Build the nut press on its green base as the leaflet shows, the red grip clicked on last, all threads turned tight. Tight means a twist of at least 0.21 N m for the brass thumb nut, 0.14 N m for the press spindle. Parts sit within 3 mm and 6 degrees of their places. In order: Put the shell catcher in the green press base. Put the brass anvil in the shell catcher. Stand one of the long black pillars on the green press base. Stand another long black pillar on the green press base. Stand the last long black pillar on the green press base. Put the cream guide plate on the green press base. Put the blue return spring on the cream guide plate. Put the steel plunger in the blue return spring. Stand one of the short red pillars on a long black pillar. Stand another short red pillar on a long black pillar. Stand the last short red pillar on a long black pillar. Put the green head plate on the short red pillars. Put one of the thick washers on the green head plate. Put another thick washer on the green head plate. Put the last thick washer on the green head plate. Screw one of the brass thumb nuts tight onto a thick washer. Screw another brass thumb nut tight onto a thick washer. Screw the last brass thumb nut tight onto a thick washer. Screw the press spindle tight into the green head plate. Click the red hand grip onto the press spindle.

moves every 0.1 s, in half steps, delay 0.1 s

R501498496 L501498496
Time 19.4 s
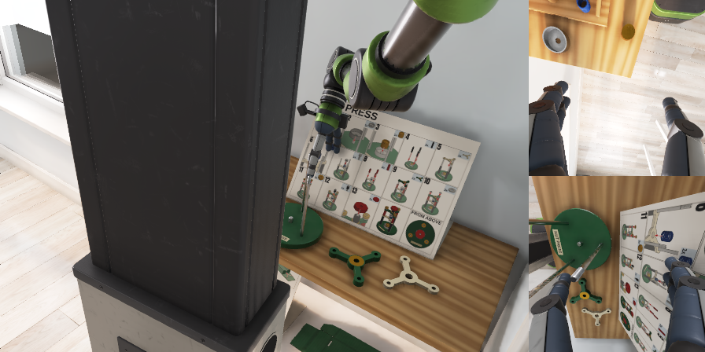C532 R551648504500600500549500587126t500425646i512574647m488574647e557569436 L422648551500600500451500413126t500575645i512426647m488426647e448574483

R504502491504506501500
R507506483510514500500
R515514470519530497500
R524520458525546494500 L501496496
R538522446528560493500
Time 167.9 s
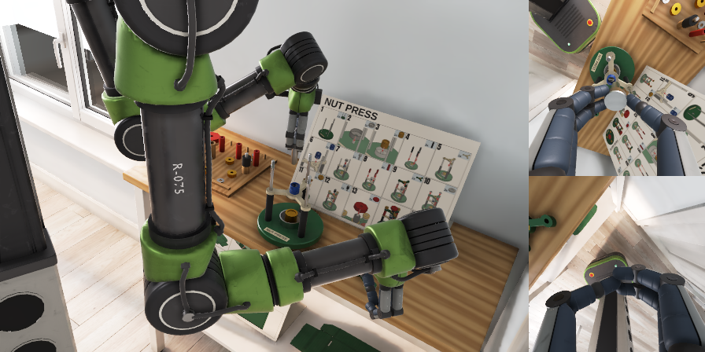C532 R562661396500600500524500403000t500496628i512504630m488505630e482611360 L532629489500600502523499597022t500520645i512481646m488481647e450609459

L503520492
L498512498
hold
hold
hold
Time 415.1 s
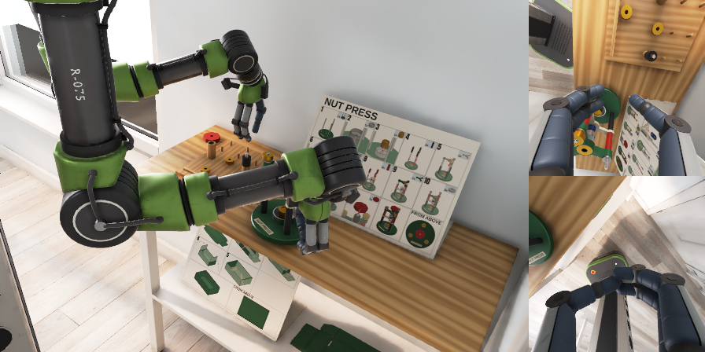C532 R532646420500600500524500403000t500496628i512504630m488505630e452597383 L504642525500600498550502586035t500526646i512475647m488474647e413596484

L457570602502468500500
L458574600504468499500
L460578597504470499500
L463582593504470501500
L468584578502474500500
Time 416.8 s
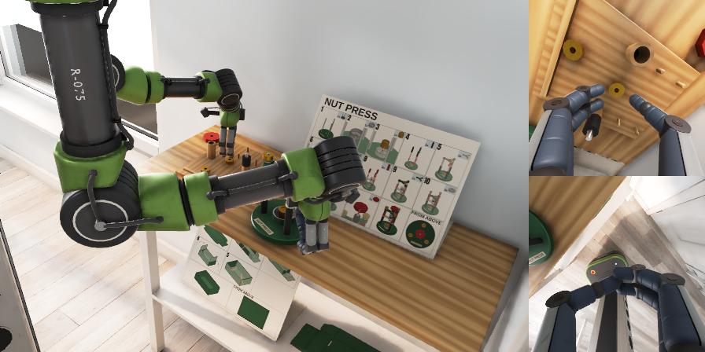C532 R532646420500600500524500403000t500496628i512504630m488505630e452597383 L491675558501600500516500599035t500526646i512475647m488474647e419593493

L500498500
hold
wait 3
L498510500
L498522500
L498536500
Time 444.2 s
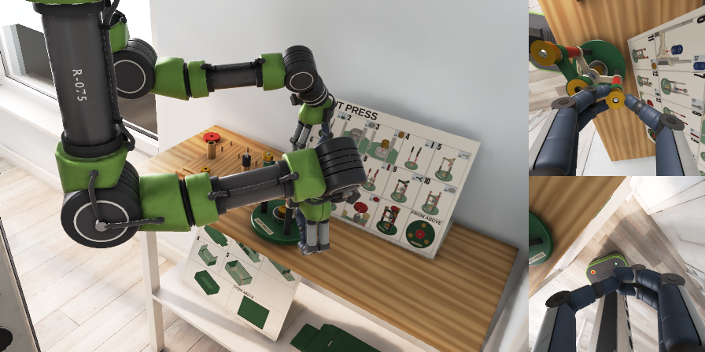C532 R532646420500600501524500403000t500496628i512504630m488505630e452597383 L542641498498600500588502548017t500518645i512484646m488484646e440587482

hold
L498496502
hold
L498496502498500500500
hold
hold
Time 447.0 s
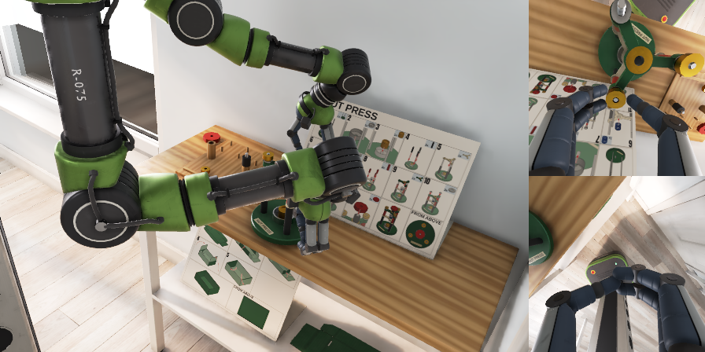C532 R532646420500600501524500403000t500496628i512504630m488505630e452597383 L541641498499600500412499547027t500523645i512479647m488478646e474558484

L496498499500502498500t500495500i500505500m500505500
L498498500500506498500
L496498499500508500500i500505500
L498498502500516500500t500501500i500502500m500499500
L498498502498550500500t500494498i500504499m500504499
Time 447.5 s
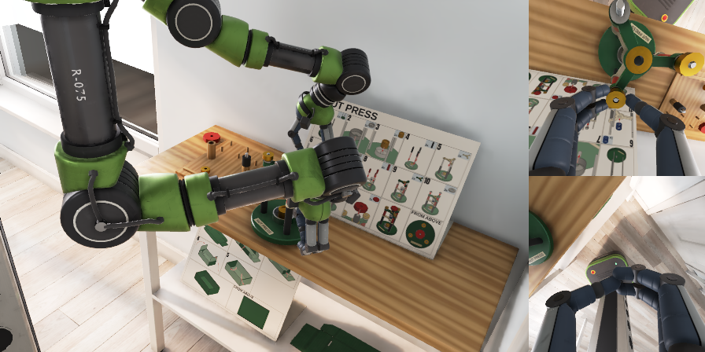C532 R532646420500600501524500403000t500496628i512504630m488505630e452597383 L541641498500600500413500549021t500520646i512482647m488482647e473559484

L498500502498590500500t500488495i500508497m500508497
L496498501500618498500t500485494i500510496m500510496
L496498501500632498500t500484494i500510496m500510497
L498496502502636498500i500511496m500510497
L498496502502636500500
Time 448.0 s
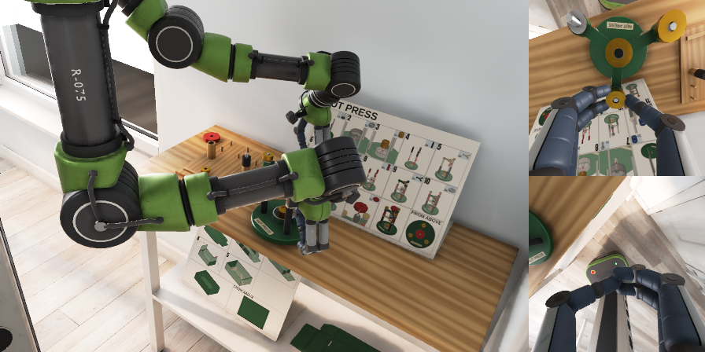C532 R532646420500600501524500403000t500496628i512504630m488505630e452597383 L541641498500600499455501589018t500518645i512483646m488483646e463571480

L498496500502636498500
L498496500502636498500
L498496500500636498500
L498496500500636498500
L496496499500636498500
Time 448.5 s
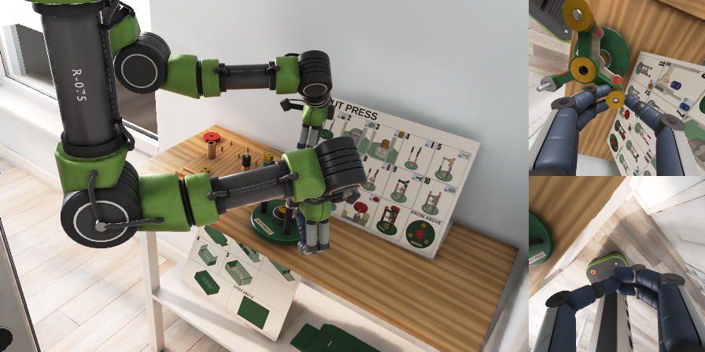C532 R532646420500600501524500403000t500496628i512504630m488505630e452597383 L541641498499600499556501583017t500518645i512483646m488483646e444585481

L496496499501628496500
L498496502501592496500
L498496502499552496500
hold
hold
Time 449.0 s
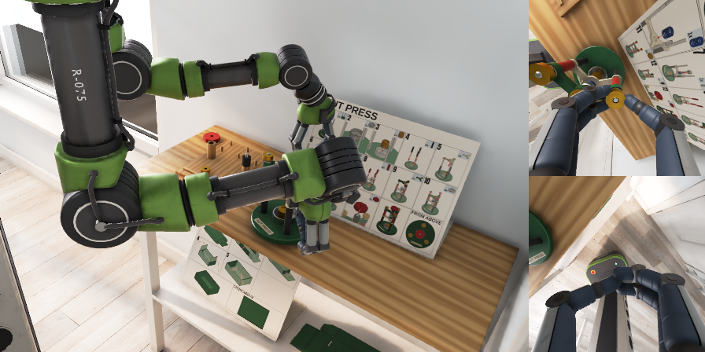C532 R532646419500600501524501403000t500496628i512504630m488505630e452597383 L541641498500600501596500528017t500518645i512484646m488483646e438588483

hold
hold
hold
L498496502500492500500t500488495i500509496m500509496
L498498502500480500500t500495498i500504499m500504499
L495498503498446502500t500501500i500499500m500499500
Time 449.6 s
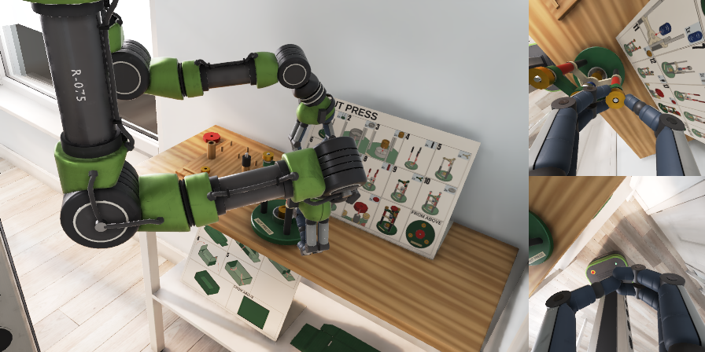C532 R532646419500600501524500403000t500496628i512504630m488505630e452597383 L542641498500600501596500528017t500518645i512483646m488483646e438588483

L495498503498408500500t500502500i500498500m500498500
L496498501498380500500t500503500i500497500m500497500
L498498502500368500500i500497500
L498498500502364500500
L500496502502364500500
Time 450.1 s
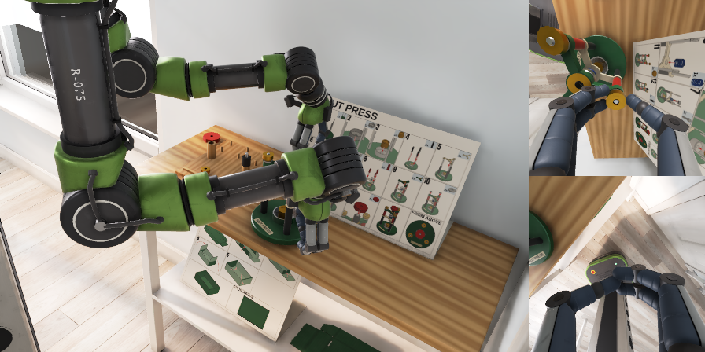C532 R532646420500600500524500403000t500496628i512504630m488505630e452597383 L541641498499600499564501577024t500522645i512481646m488480646e443585481

L498496500502364500500i500498500m500499500
L498496502502364500500
L496498501502364500500t500501500
L496498501502364500500
L496496501502364500500
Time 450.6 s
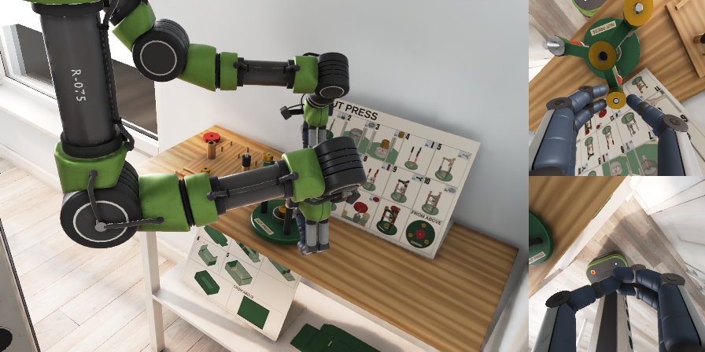C532 R532646420500600500524500403000t500496628i512504630m488505630e452597383 L541641498500600499472501596026t500522645i512479646m488479647e460574480

L496496501502372502500
L494494501502408502500
L493494503500448502500
hold
hold
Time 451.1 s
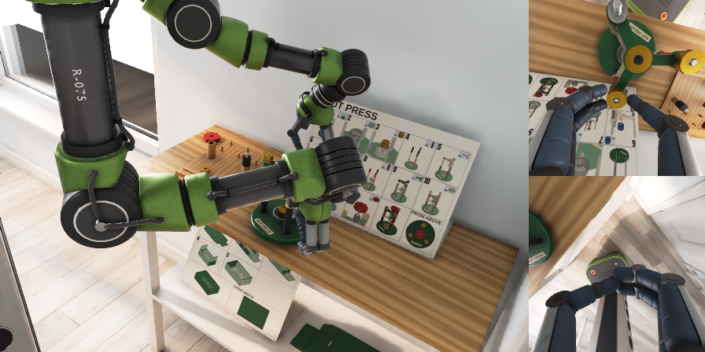C532 R532646420500600500524500403000t500496628i512504630m488505630e452597383 L541641498500600500412500548027t500523645i512478646m488479647e474559484

Lt500500501
L496498499
L498498500500502500500t500496500i500505500m500505500
L498498500500504500500t500495500
L498498500500506500500t500495500m500505500
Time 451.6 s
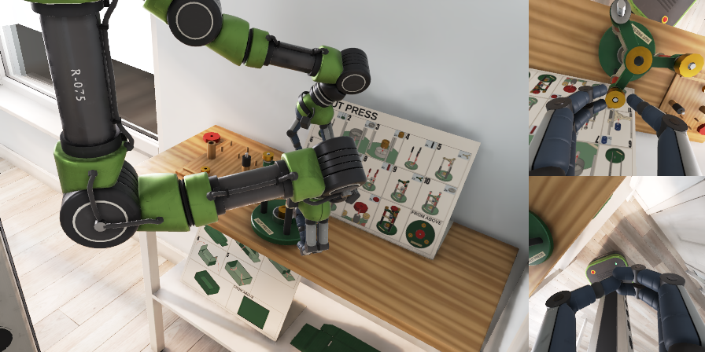C532 R532646420500600501524500403000t500496628i512504630m488505630e452597383 L541641498500600500412500547024t500521646i512480647m488480647e474558484

L496498499500510500500t500499500i500505500m500505500
L496498501500532498500t500496498i500502499m500502499
L496500501500570498500t500490496i500506498m500506498
L496500501500606498500t500484494i500510496m500510496
L496498501500626500500t500483494i500512496m500512496
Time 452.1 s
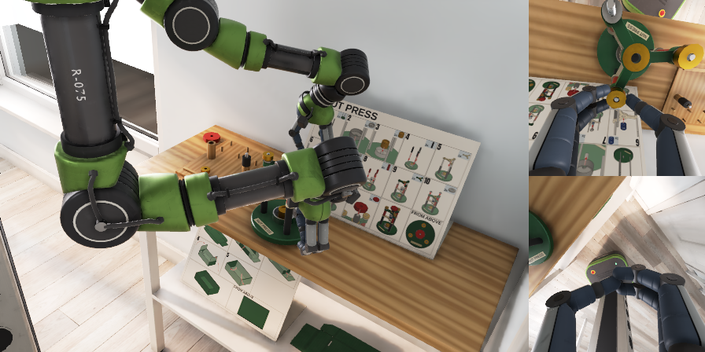C532 R532646420500600501524500403000t500496628i512504630m488505630e452597383 L541641498500600500421500561019t500519645i512483646m488483647e471562483

L498498502502634500500t500484494
L498498500502636500500i500512496
L498498500502636498500
L496498499502636498500
L496498499500636498500
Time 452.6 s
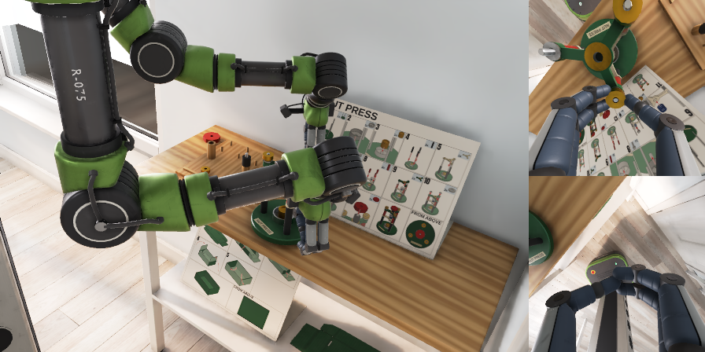C532 R532646420500600501524500403000t500496628i512504630m488505630e452597383 L541641498499600499501501600017t500518645i512483646m488484646e455578480

L496498501500638498500
L496498501500638498500
L496498499500636498500
L498496502501612496500
L498496502501572496500
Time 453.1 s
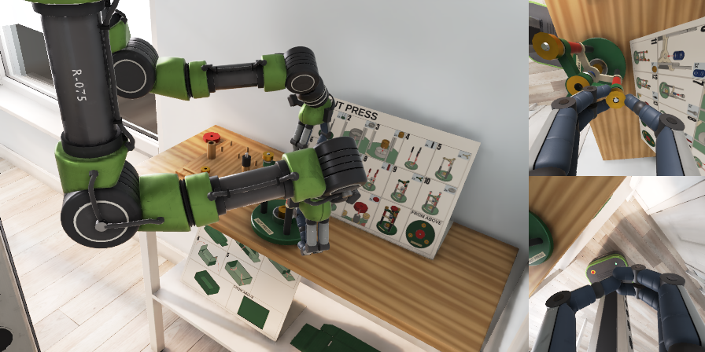C532 R532646419500600501524501403000t500496628i512504630m488505630e452597383 L541641498499600500583501555017t500518645i512484646m488484646e441587482

hold
hold
hold
hold
hold
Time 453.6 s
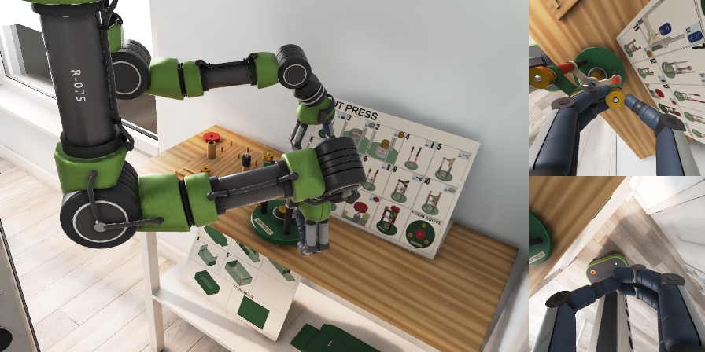C532 R532646419500600501524501403000t500496628i512504630m488505630e452597383 L542641498500600501596500527017t500518645i512483646m488484647e438588483

hold
L497498504498492500500t500492497i500506498m500506498
L497498504498482500500t500499500i500501500m500501500
L495498503498446500500t500502500i500498500m500499500
L495498503500408500500t500503500i500497500m500498500
L496500501500380500500t500503500i500496500m500497500
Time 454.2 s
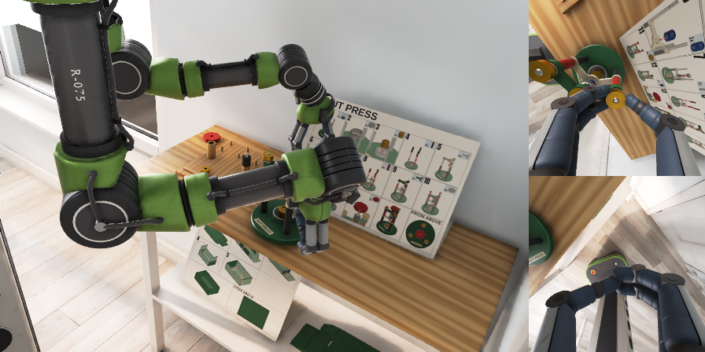C532 R532646420500600501524500403000t500496628i512504630m488505630e452597383 L541641498500600500591500542021t500520645i512482647m488482647e439588483

L498498502500368500500i500497500
L500498500500364500500
L500496500502364498500i500499500m500498500
L500496500502364500500
L498496502502364500500
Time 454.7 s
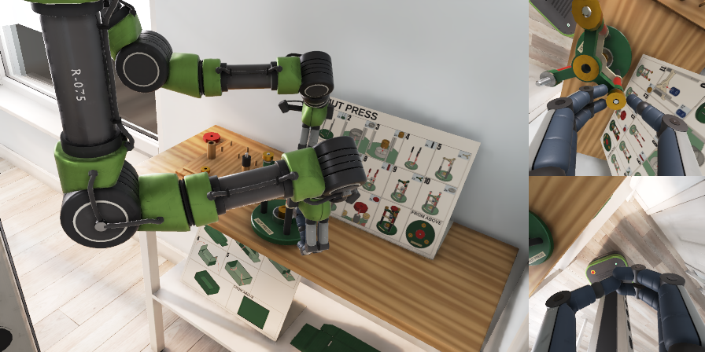C532 R532646420500600500524500403000t500496628i512504630m488505630e452597383 L541641498500600499520501598026t500522645i512479647m488479647e449582480

L496496501502364500500
L496498501502364500500t500501500
L496496501502364502500
L495496503502372502500
L493494503502408502500
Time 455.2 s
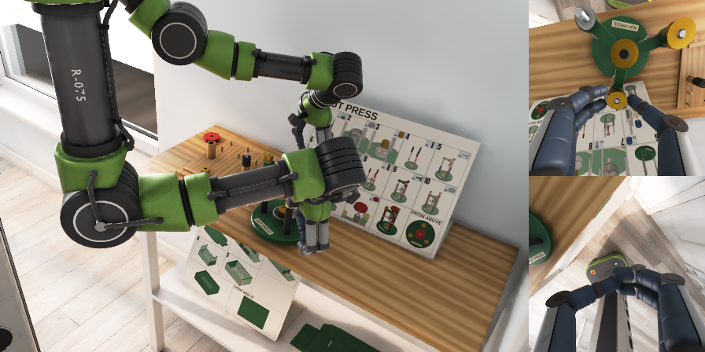C532 R532646420500600500524500403000t500496628i512504630m488505630e452597383 L541641498501600500431501572027t500523645i512479647m488478647e467567481

L493496503500448502500
L494496501500480500500
hold
hold
Li500499500
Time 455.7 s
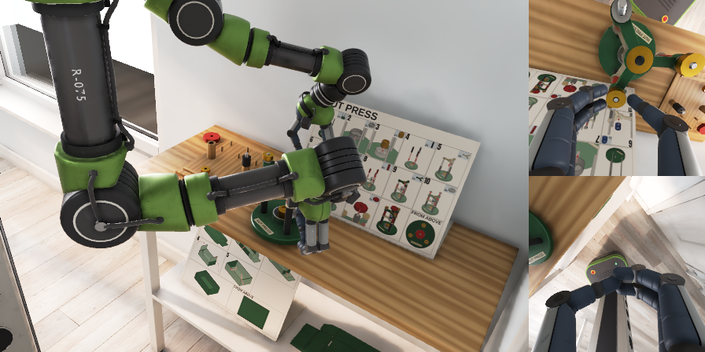C532 R532646420500600501524500403000t500496628i512504630m488505630e452597383 L541641498500600500412500547028t500523645i512479647m488478647e474558484

L496498499500502500500t500495500i500505500m500506499
L496498501500504500500
L496498501500506500500t500495500i500505500m500506500
L496498501500508500500t500501500i500505500m500501500
L496498501500524500500t500495498i500504498m500504498
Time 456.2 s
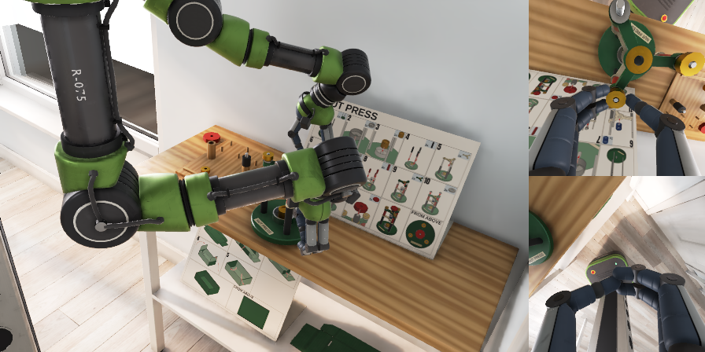C532 R532646420500600501524500403000t500496628i512504630m488505630e452597383 L541641498500600500413499549020t500520646i512482647m488482647e474558484

L496500501498562498500t500489496i500508497m500508497
L496500501498600498500t500483493i500512495m500512495
L496498501500624498500m500511496
L498498502502634500500
L498496502502636500500i500512496
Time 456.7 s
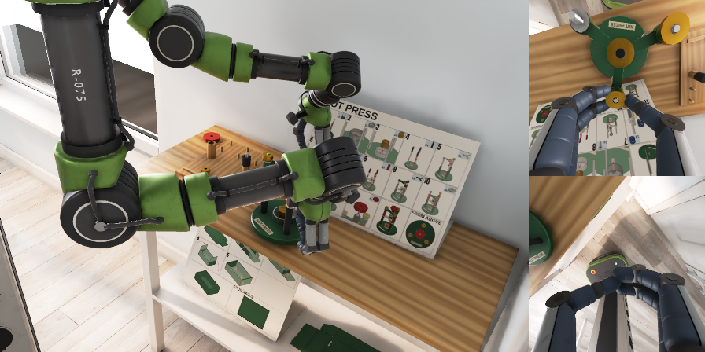C532 R532646420500600500524500403000t500496628i512504630m488505630e452597383 L541641498500600499460501592017t500518644i512483646m488484646e462572480

L498496500502636500500
L498496500502636498500t500486495
L498496500500636498500
L498496502500636498500
L498496502500636498500
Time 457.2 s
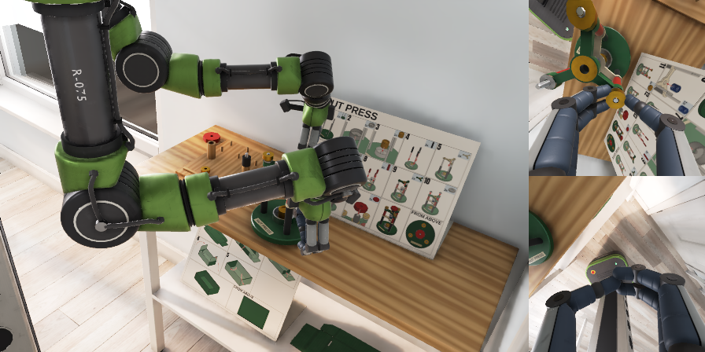C532 R532646420500600501524500403000t500496628i512504630m488505630e452597383 L541641498499600499544501590017t500518645i512484646m488484646e449582480

L496498499501636496500
L498496502501620496500
L498496502499580496500
L498496502499542496500
hold
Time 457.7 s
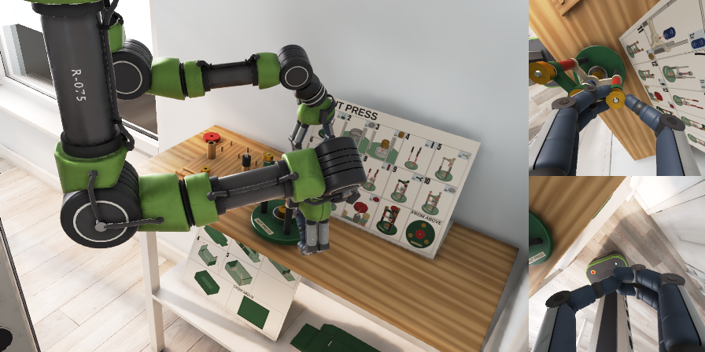C532 R532646419500600501524501403000t500496628i512504630m488505630e452597383 L541641498499600500595501531017t500518645i512484646m488484646e439588483

hold
hold
hold
hold
L498496502500492500500t500492497i500506498m500505498
L498498502500480500500t500501500i500501500m500501500
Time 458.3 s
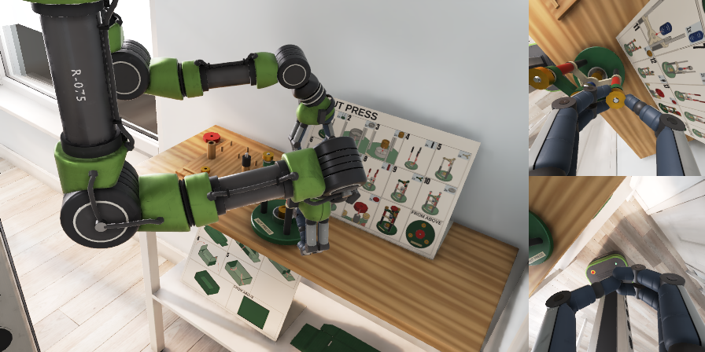C532 R532646419500600501524500403000t500496628i512504630m488505630e452597383 L541641498500600500596500527017t500518645i512484646m488484646e438588483

L497498504500446500500t500502500i500498500m500499500
L495498503498408500500t500503500i500497500m500498500
L498498502498380500500m500498500
L498498502500368500500
L500498500502366500500
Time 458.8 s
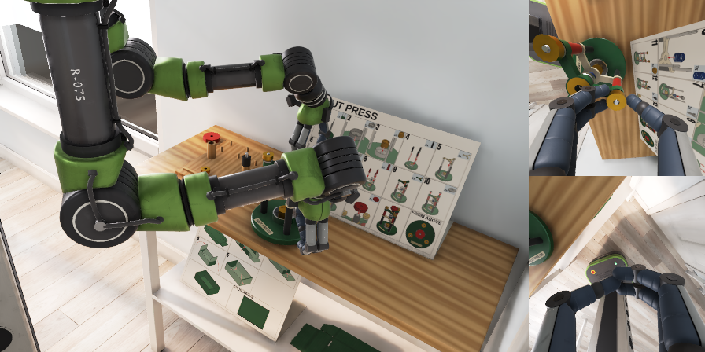C532 R532646420500600500524500403000t500496628i512504630m488505630e452597383 L541641498499600499563501577024t500522645i512481647m488481646e443585481

L500496502502364500500
L500496500502364500500t500499500
L498496502502364500500i500498500m500499500
L496498501502364500500t500500501
L496496501502364500500t500501500
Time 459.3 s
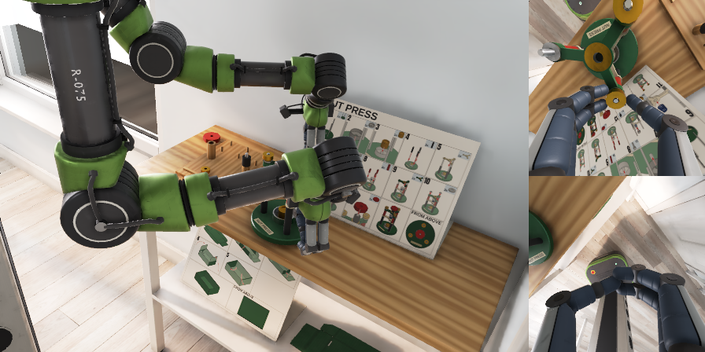C532 R532646420500600500524500403000t500496628i512504630m488505630e452597383 L541641498500600499482501598024t500521645i512480647m488480647e456577480

L496496501502364500500
L494496501502372502500t500501500m500499500
L494496501502408502500
L494496501500448502500
L494496501
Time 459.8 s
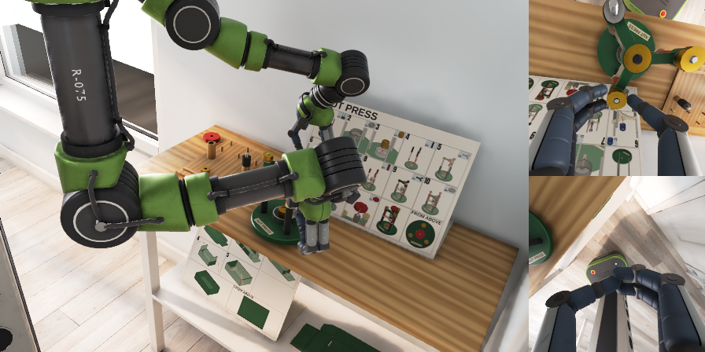C532 R532646420500600500524500403000t500496628i512504630m488505630e452597383 L541641498500600500414500551027t500523645i512479647m488479647e473560483

hold
hold
hold
L496498501
Lt500497500i500504500m500503500
L498498502500502500500t500496500i500505500m500505500
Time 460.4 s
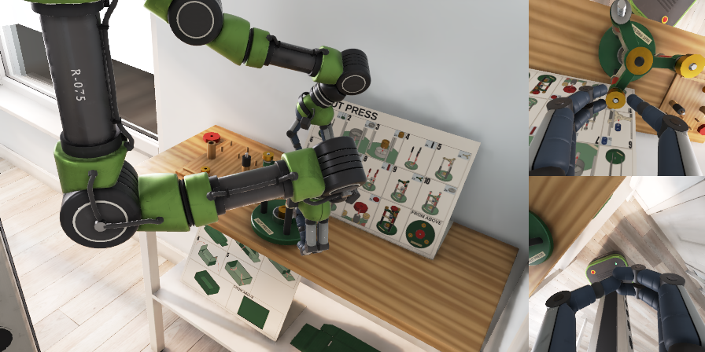C532 R532646419500600501524500403000t500496628i512504630m488505630e452597383 L541641498500600500412500547027t500523645i512479647m488478647e474558484

L496498501500504500500t500496500i500505500
L496498499500508498500t500496500i500505500m500505500
L496498499500514498500t500501500i500500499m500505500
L496498501500548498500t500495498i500505498m500504498
L498498502500586500500t500489496i500509497m500508497
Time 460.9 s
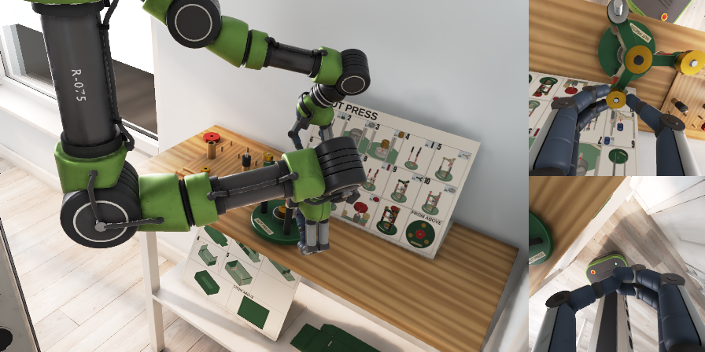C532 R532646420500600501524500403000t500496628i512504630m488505630e452597383 L541641498500600500415500552021t500520646i512482647m488483647e473559484

L496498501500616500500t500487495i500509497
L496498501502630500500t500487495i500509497m500508497
L496496501502634498500t500486495i500510497m500509497
L498496502502636500500t500485494i500512496m500511496
L498496502502636500500
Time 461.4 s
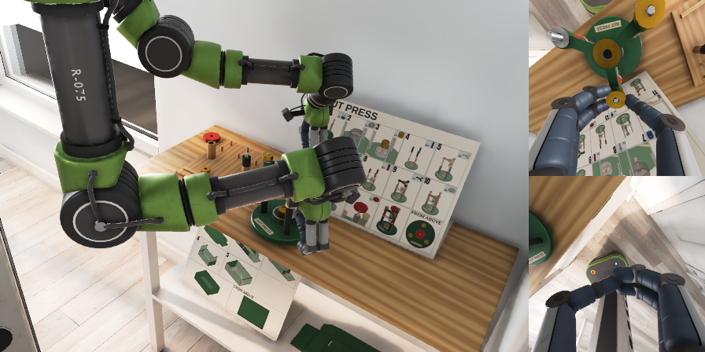C532 R532646420500600501524500403000t500496628i512504630m488505630e452597383 L541641498500600499490501599017t500518645i512483646m488484646e457577480

L498496500502636500500
L496496501500636498500
L496496501500636498500
L498496502498636498500
L498496500501632496500
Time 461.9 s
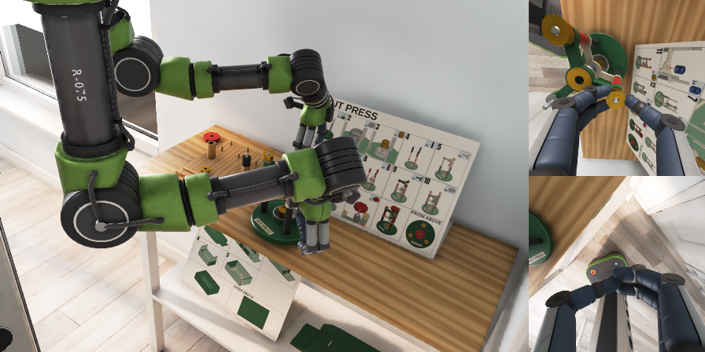C532 R532646419500600501524501403000t500496628i512504630m488505630e452597383 L541641498499600500570501572017t500518645i512484646m488484646e444585481

L498496502499596496500
L498496502499554496500
hold
hold
hold
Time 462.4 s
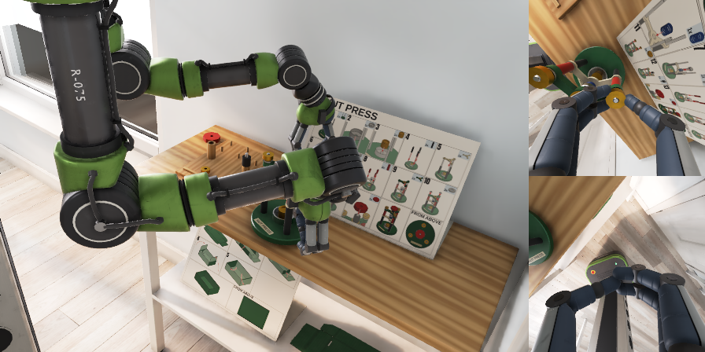C532 R532646419500600501524501403000t500496628i512504630m488505630e452597383 L541641498500600500596500527017t500518645i512484646m488484646e438588483

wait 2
L498496502500494500500t500488495i500510496m500509496
L497498504500482500500t500495499i500504499m500504499
L497498504498446500500t500501500i500499500m500499500
L495498503498408500500t500502500i500498500m500498500
L496498501498380500500t500503500i500497500m500498500
